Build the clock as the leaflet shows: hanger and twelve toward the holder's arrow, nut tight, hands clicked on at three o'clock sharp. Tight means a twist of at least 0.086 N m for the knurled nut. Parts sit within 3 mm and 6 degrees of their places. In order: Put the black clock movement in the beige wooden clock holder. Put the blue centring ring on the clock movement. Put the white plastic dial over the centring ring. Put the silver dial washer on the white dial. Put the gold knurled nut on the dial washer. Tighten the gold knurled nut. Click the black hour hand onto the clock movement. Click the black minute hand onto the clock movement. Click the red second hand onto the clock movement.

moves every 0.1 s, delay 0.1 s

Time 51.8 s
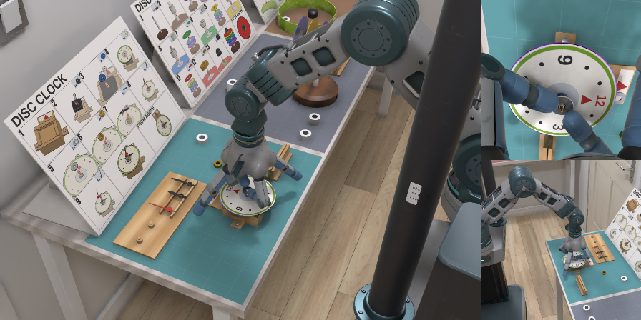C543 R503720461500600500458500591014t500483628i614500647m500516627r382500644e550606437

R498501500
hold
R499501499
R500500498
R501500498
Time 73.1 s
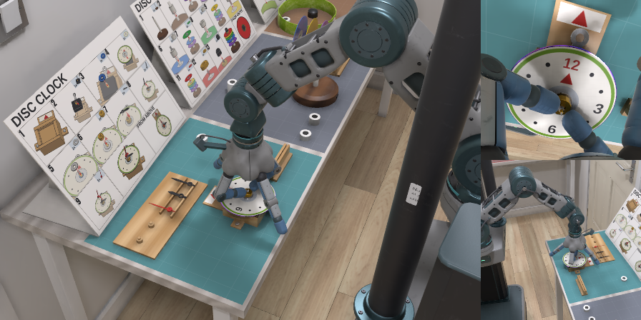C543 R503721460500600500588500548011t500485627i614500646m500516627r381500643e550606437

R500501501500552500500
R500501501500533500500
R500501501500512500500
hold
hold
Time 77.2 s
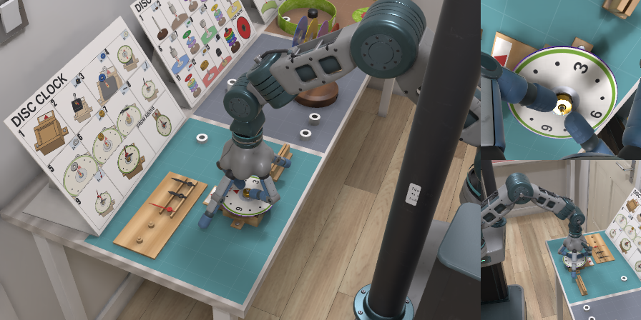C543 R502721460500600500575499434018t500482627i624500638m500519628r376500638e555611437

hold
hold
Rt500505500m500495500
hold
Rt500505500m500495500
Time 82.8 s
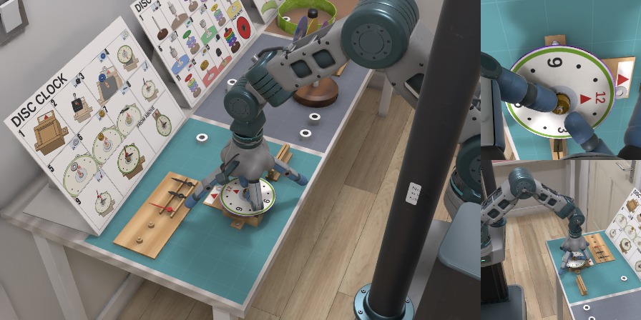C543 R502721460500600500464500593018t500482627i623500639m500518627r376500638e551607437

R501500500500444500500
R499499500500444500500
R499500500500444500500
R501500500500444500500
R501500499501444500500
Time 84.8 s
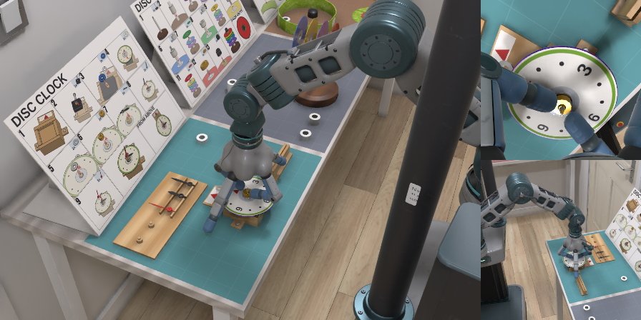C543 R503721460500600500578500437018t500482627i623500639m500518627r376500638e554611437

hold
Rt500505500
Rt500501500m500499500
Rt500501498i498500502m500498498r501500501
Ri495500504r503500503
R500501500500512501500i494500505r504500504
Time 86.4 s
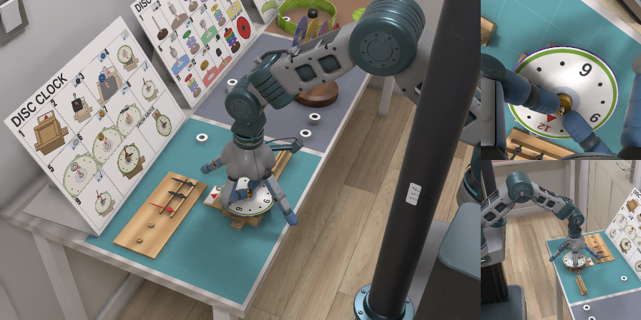C543 R503721460499600500429500429011t500485627i617500644m500516627r381500643e554610437

R499501500500555500500
R499501500500555500500
R499501500499555500500
R499501500499555500500
R499501500500556500500
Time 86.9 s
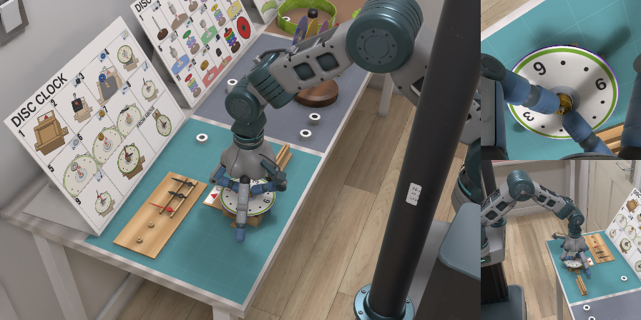C543 R503721460500600500403500525011t500485627i618500644m500515627r381500643e552609437

R499501500500556500500
R499501500500555500500
R499501500500555500500
R499501500500556501500
R500500501500544501500e501501501
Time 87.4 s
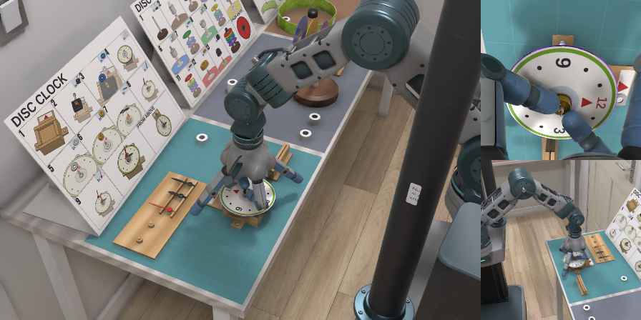C543 R503721460500600500471500596011t500485627i618500644m500515627r381500643e551607437

R500500501500521500500
hold
R500501500500500500500
hold
hold
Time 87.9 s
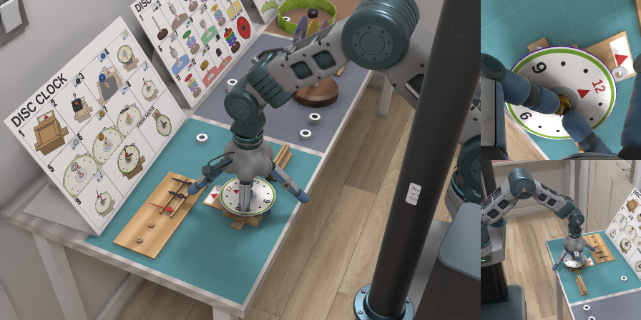C543 R503721460500600500511500599011t500485627i618500644m500515627r382500643e551607437

Rt500502499m500497498r501500501
Rt500503498i497500502m500496497r504500503
R500502500500503500500i495500504r506500505
R500504500499508500500i494500505r506500505
R500505500499518500500i493500505r507500505
R500506501500529500500i495500503r504500503
R500506501500534500500
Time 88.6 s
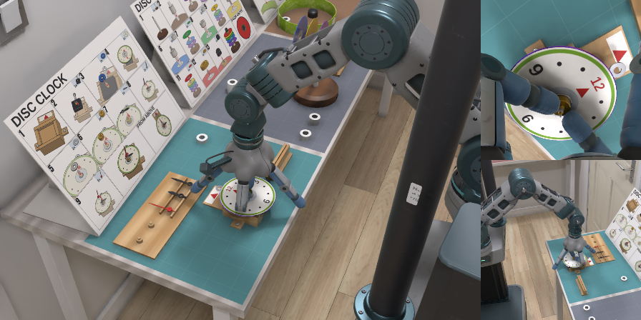C543 R503721460499600500529500596011t500485626i611500649m500515626r389500649e550607437

R500506500500535500500i497500502r502500501
R500506500499536499500i494500503r501500500
R501506500499536499500
R501505500500535500500t500502500i497500501m500497500r502500501
R501505499500533500500i499500500r503500502
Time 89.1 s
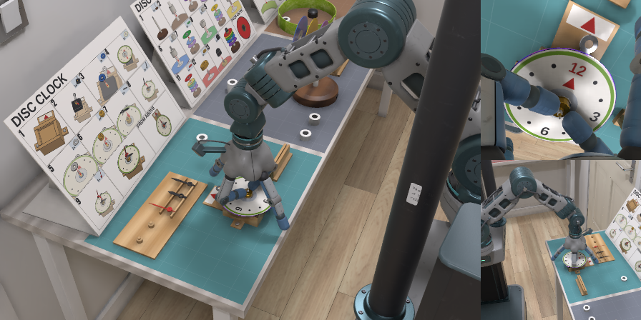C543 R502722460500600500577500564011t500485626i604500652m500516625r392500650e549607437

R501505499500521499500i502500499
R501505499499508499500i503500498r501500500
hold
Ri503500498r498500499
R501505499500501500500
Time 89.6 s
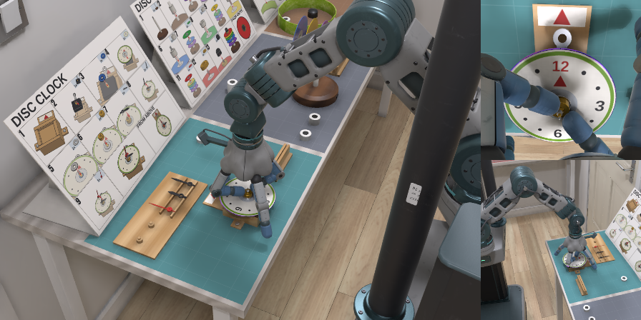C543 R502722460500600500593500537012t500485626i606500651m500516626r394500651e549606437

R501505499500507500500
R501505499500514500500
R501505499500518499500i501500500r498500499
R501505498500517499500
R500505498500510500500r497500498
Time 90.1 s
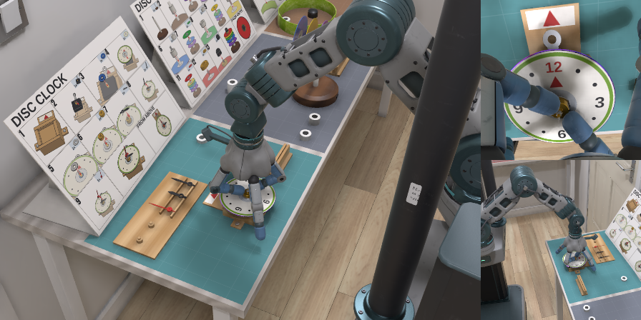C543 R502722461500600500599500517011t500485626i608500650m500516626r391500650e549606437

Rr495500497
Rr495500496
R500505497499500499500
hold
hold
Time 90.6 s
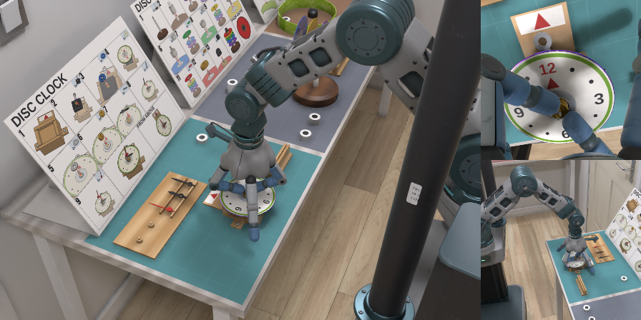C543 R503722461499600500599501511011t500485626i608500650m500516626r386500646e549606437

R500502497t500501500m500498500
R500498497m500499500
R500493498t500499500m500501500
R500487498t500498499m500502499
R500485499
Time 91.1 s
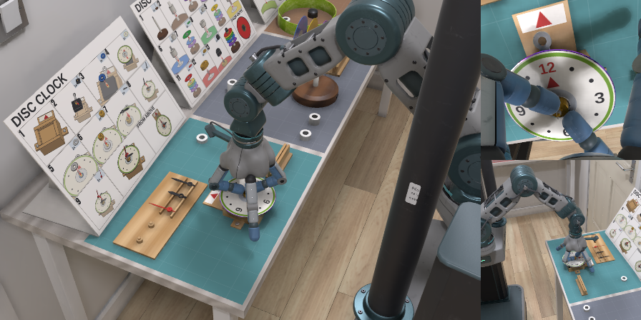C543 R502720460500600500599500511012t500485626i608500650m500516626r385500646e550604437

R501487500t500497500i507500495m500501500r496500497
Rt500498501i511500492m500501501r494500495
R500498500i513500490r494500495
R500500500t500499501i510500492m500501501r494500495
Rm500501501r496500496
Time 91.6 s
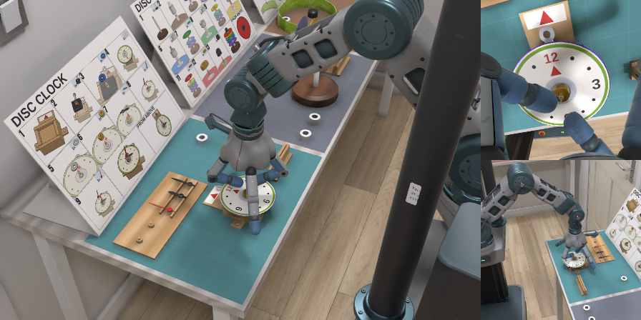C543 R503715460500600500599500511017t500482627i619500643m500518626r380500642e551602436

R500500500500499500500i504500497r497500497
R497500501500492500500
R494500501500483500500
R490500502500473500500r499500499
R486501502501465500500
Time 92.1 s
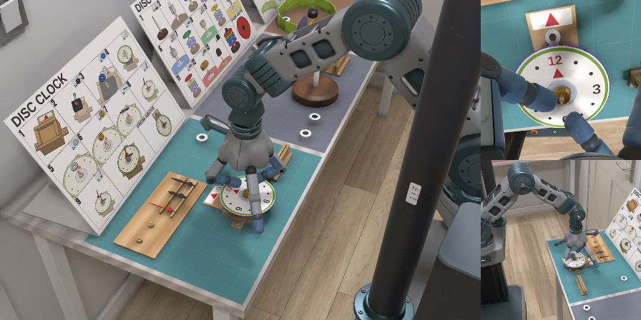C543 R501715460500600499596500528018t500482627i624500638m500518627r377500639e550604436

R485501502501460500500
R484501502500457500500
R484500503500457500500
R484501503500457500500
R485501502500457500500
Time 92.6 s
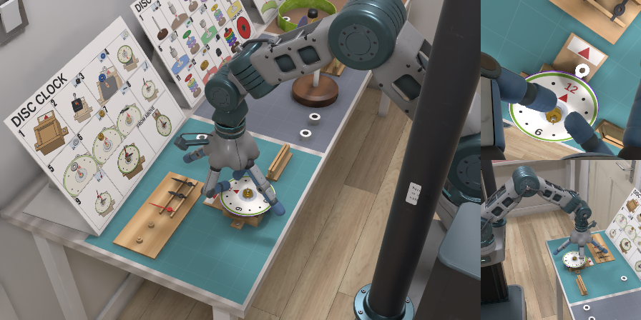C543 R493716462500600500557500582018t500482627i624500638m500518627r376500638e546607437

R484501502500457501500
R484502503500457501500
R484502503501457500500
R484501503501457500500
R484502502500457500500e493514501
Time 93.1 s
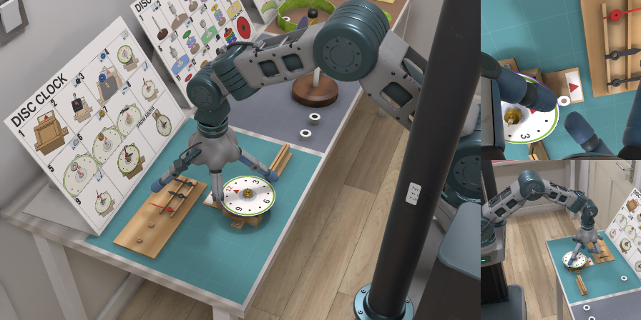C543 R484717463500600500472500596018t500482627i624500638m500518627r376500638e539614437

R485502502500457500500
R485502503500457500500
R484503502500457501500
R484503503501457501500
R485503503501457500500
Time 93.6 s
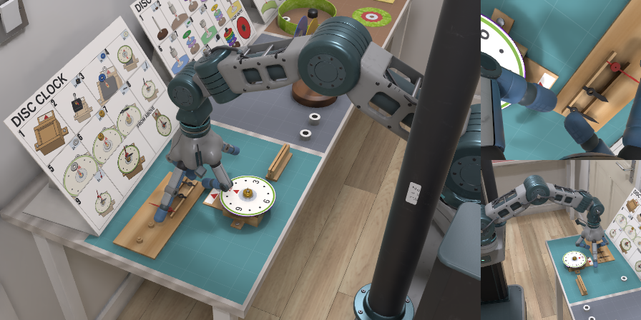C543 R476718464500600499415500553018t500482627i624500638m500518627r376500638e535620438

R485504502501457500500
R485505502500459500500
R487506502500463500500
R490508501501473500500
R493508501501485500500
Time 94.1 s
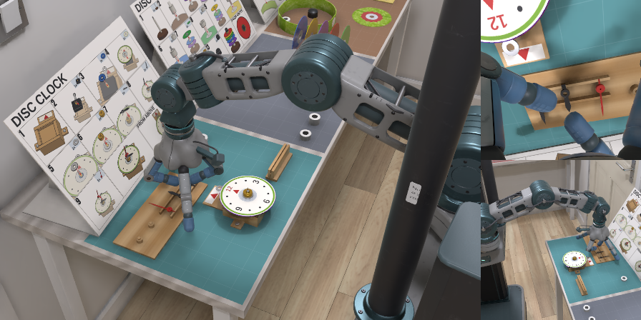C543 R468721466500600499403500475018t500482627i624500638m500518627r376500638e528629438

R496505501500494501500
hold
hold
hold
R500504500
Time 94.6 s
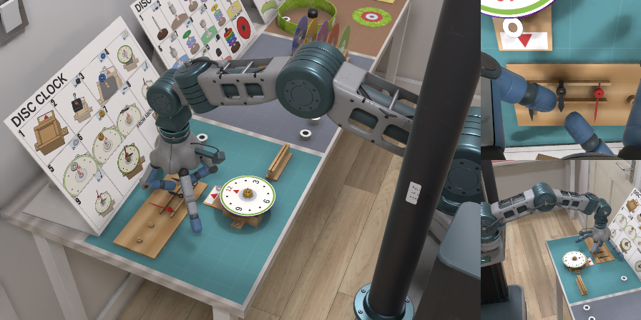C543 R467722466500600500406499466018t500482627i624500638m500518627r376500638e528631438

R500509500501500499500
R499513500
R499515500500500500500
R500513501
R501509500
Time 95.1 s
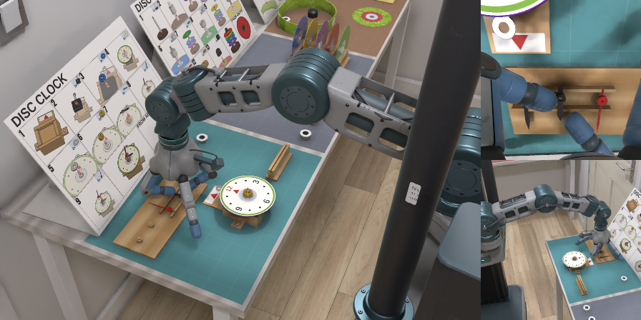C543 R466727466500600500406500466018t500482627i624500638m500518627r376500638e526634438

R500504500
hold
hold
hold
Rt500505500m500495500
hold
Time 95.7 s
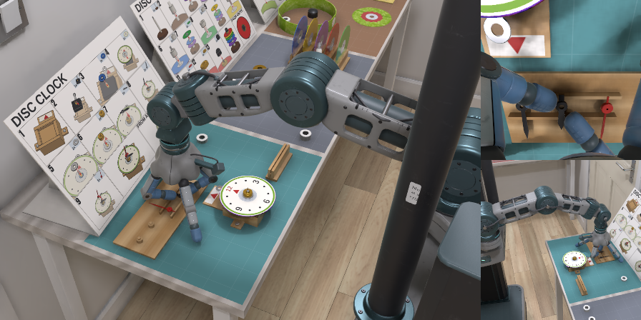C543 R466730466500600500406500466018t500482627i624500638m500518627r376500638e526635438

hold
Rt500505500m500495500
Rt500505500m500495500
Rm500495500
Rt500500499m500499499
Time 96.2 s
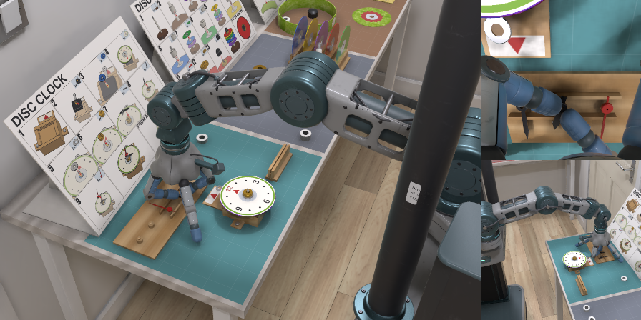C543 R466730466500600500406500466005t500489628i624500638m500512628r376500638e526635438

Rt500500498i498500502m500499497r502500502
Ri497500503r503500503
Ri496500504m500499498r504500504
Rt500501500
Rm500499500
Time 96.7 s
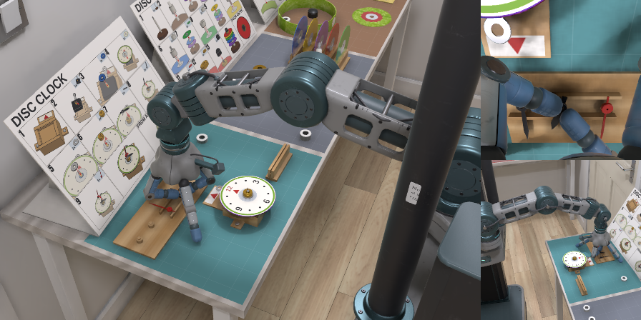C543 R466730466500600500406500466004t500488627i621500641m500512626r379500641e526635438

Ri498500501r502500501
R500499499
R501491499500503500500i499500501r501500501
R504483499500508500500i496500503r504500503
R515478498500520500500
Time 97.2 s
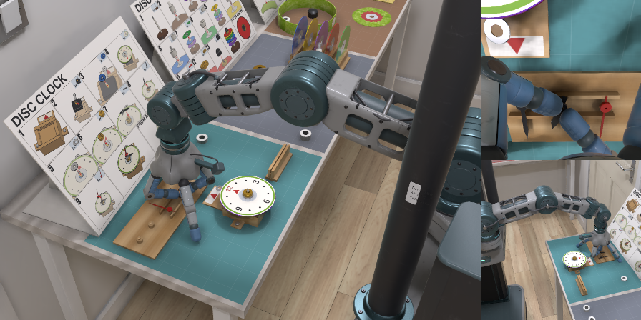C543 R467727466500600500405500469004t500489627i619500643m500512627r381500643e527632438

R527478496500532500500
R536480494500539500500e531468500
R540483493499542500500
R542486493499543500500
R542488493499543500500
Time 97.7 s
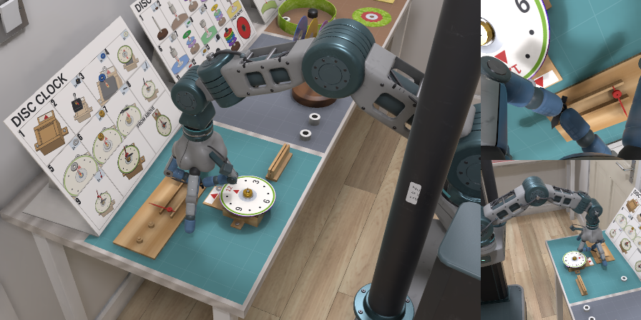C543 R481718464500600501403499524004t500489627i615500646m500512627r385500646e539619438

R540491493499541500500
R537495494499537500500
R529501495499526499500
R519505497499515499500
R509505498499507499500
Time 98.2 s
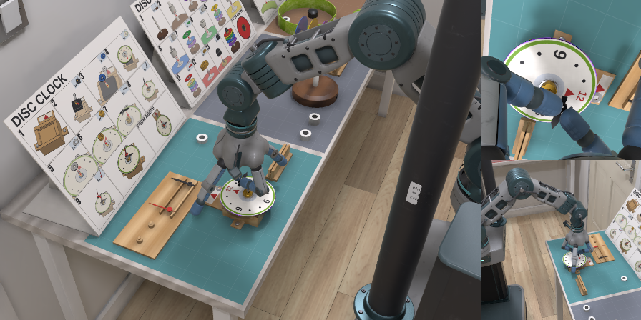C543 R501715460500600501442499582004t500489627i615500646m500512627r385500646e554606436

hold
hold
R500499500500499500500
R500500500
R500501499502496499500
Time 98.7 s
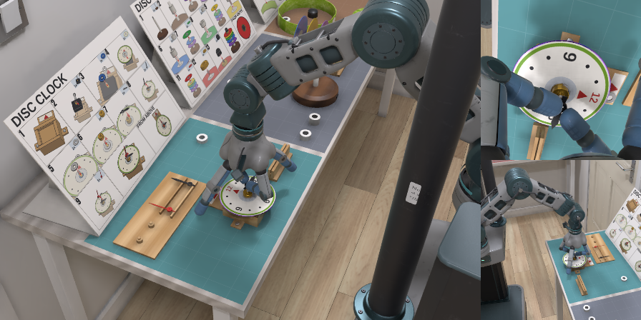C543 R503716460500600500445500584004t500489627i615500646m500512627r385500646e554606436

R500503499503493498500
R500504498502494498500
R500505499
R500506500
R500506500501500500500
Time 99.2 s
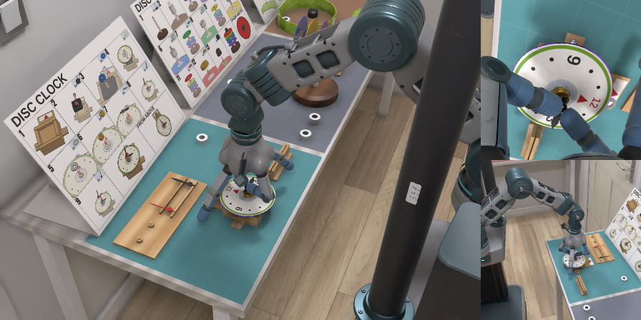C543 R503717460502600503439499579004t500489627i615500646m500512627r385500646e553607435

R500506500
R500505500
hold
R500499500
hold
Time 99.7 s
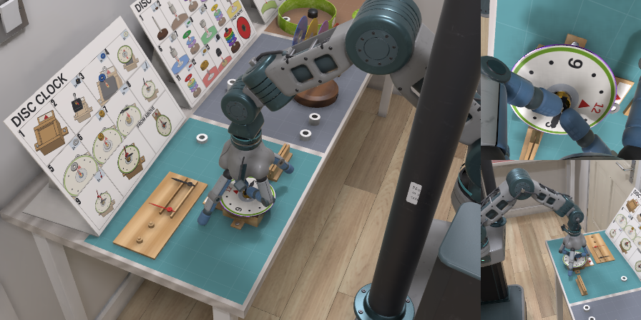C543 R503720460502600504439498579004t500489627i615500646m500512627r385500646e552608435

hold
R500500500
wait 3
Rm500499500
Rt500498500m500502500
Rt500496500m500504500
hold
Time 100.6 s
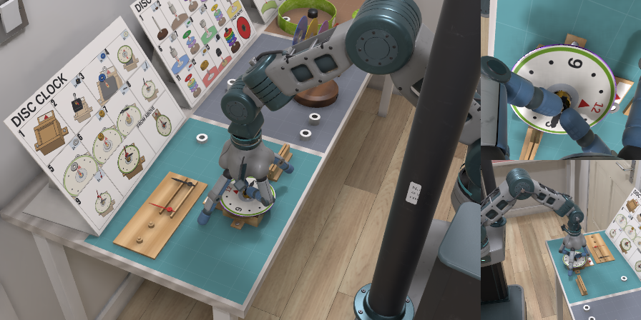C543 R503720460502600504439498579005t500488627i615500646m500512627r385500646e552608435

Rt500497500i504500497r496500497
R500497500i507500495r493500495
R500490500500498500500i507500494r492500494
R495484502500492500500i506500495r494500495
R484486508499479500500
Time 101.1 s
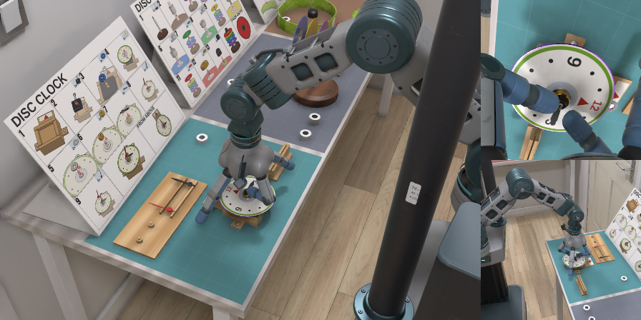C543 R502718460502600504438498579013t500484627i620500641m500516627r380500641e552607435

R472492514499468500500i502500498r498500498
R465498517499461500500
R463502517499459500500
R462507518499458500500
R463510518499459500500
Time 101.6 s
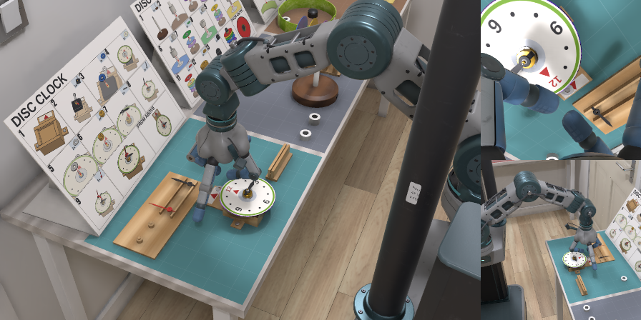C543 R486715468500600502403500525013t500484627i624500639m500516627r376500638e541617439

R466512516499461500500
R471513513500467500500
R480514509500478501500
R488512506501488501500
R496506503501495501500
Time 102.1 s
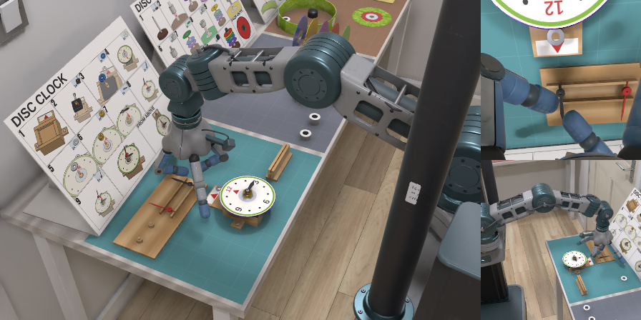C543 R471721474501600499405500468013t500484627i624500638m500516627r376500638e530631442

R499502500
hold
hold
R500504501
R500509501
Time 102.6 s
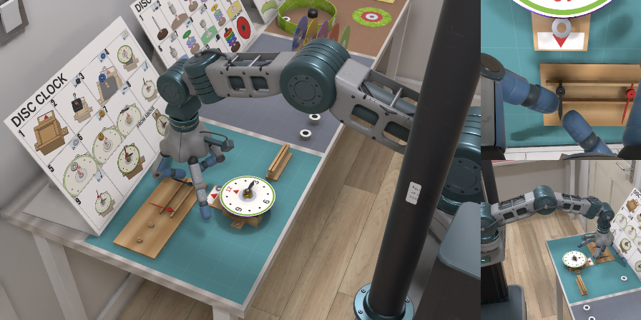C543 R471722475500600500406500466013t500484627i624500638m500516627r376500638e530632442

R500513501
R499514500
R500513500
R500509499
R500505500
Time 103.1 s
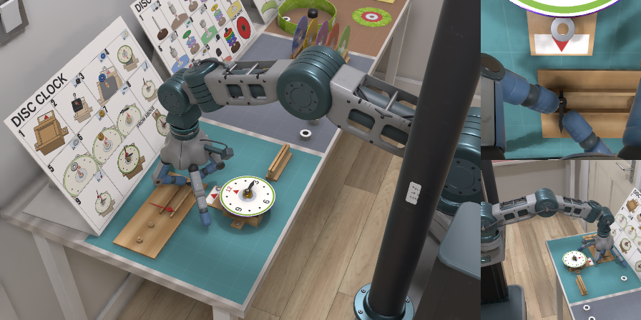C543 R471729475500600500406500466013t500484627i624500638m500516627r376500638e529636443

hold
R500500500
hold
Rt500505500m500495500
hold
hold
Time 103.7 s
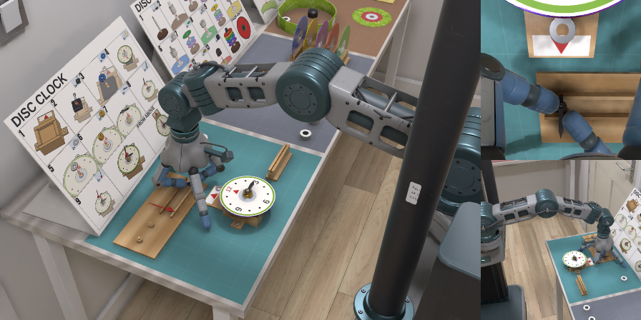C543 R470730475500600500406500466011t500485627i624500638m500515627r376500638e529636443

Rt500505500m500495500
Rt500500499m500499499
Rt500500499i498500502r502500502
Ri497500503m500498497r503500503
Ri496500503m500499498r504500503
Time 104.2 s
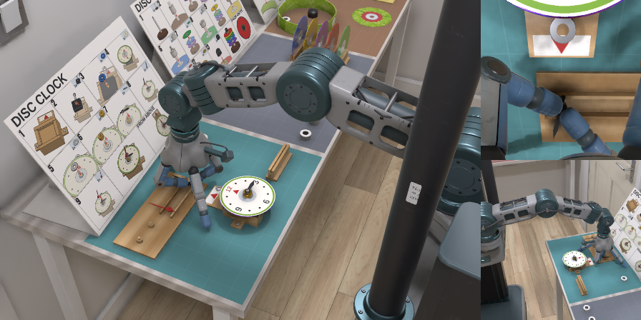C543 R470730475500600500406500466004t500489627i624500639m500512628r376500639e529636443

Rt500501500i497500503r503500503
hold
Ri495500504m500499500r505500504
R500498500i498500502r502500502
R501489500
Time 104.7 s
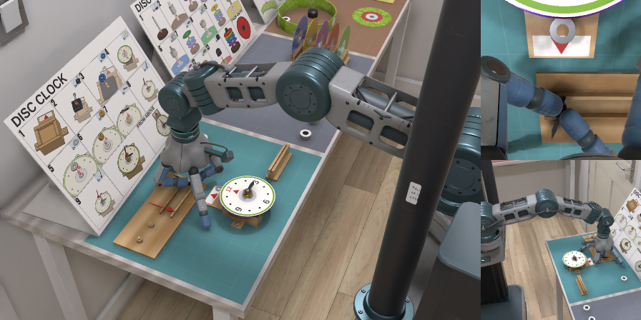C543 R471730475500600500406500466004t500489627i620500642m500512627r381500642e529636443

R504479498500498500500i498500501r501500501
R515470493500495500500i500500499r499500499
R528466487500492500500i500500499
R540471481500491500500i498500502
R548480477500491499500
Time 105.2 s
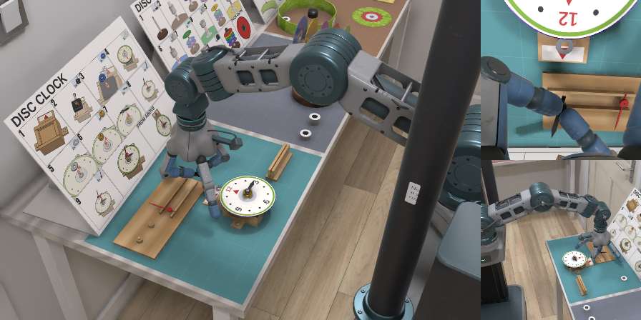C543 R479717471499600501409500458004t500489627i617500643m500512627r382500643e540619440

R550490476499491499500e543469490
R547498478499491499500i499500500
R536505483499493499500i503500498
R522509489499496500500
R510508495i499500501
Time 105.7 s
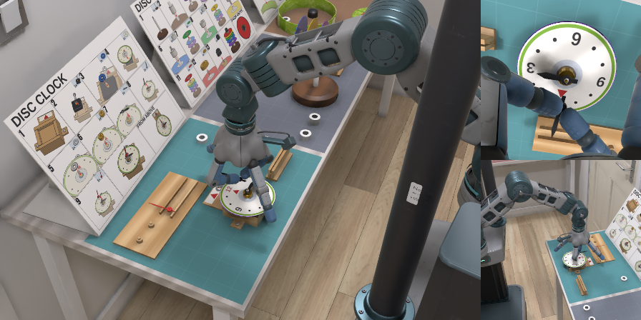C543 R500714462499600501416500446004t500489627i616500645m500512627r382500643e555609436

R504503499i499500500
Ri501500499
Ri501500499
Ri498500501
R501501499502500500500
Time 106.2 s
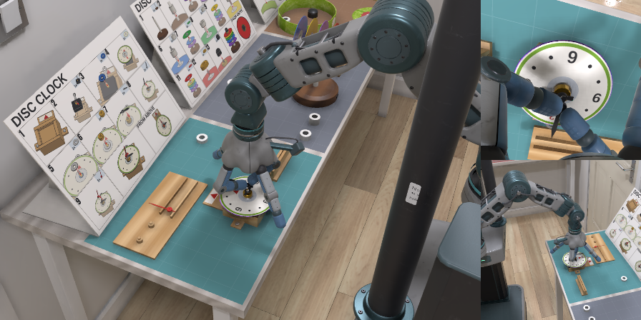C543 R502716460499600500416499445004t500489627i617500644m500512627r382500643e557608436

R501503499504500500500
R500504499
R500505500
R500506499
R500506499
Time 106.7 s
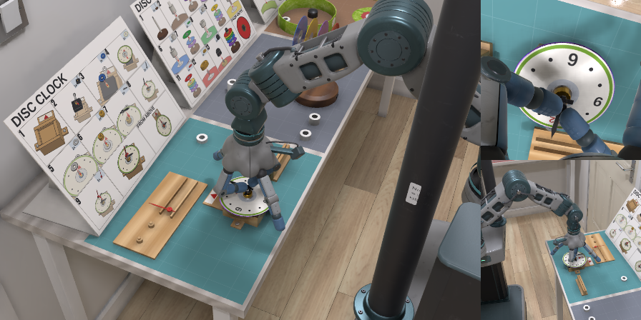C543 R503717460499600504416501445004t500489627i614500646m500512627r382500643e556609435

R500504500
R500500500
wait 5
Rt500501499
hold
Rt500499500m500501500
Rt500497500m500503500
Rt500496500m500504500
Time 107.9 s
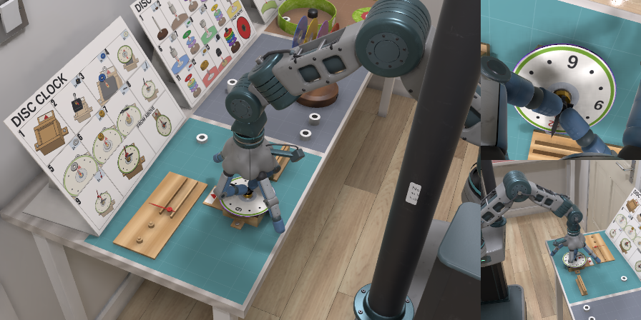C543 R503719460499600504416501445005t500488627i614500646m500512627r382500643e556609435

Rt500496500i504500497r498500498
Ri507500495r496500497
Ri507500495m500501500r496500496
Ri506500495r496500497
R500494500i504500497
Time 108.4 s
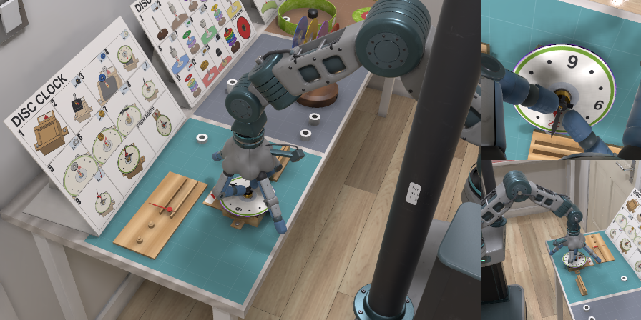C543 R503719460499600504416501445013t500484627i621500641m500515627r378500640e556609435

R498486500r498500498
R486484498500502500500
R470488497499505500500
R457496496499507500500
R452502496499507500500
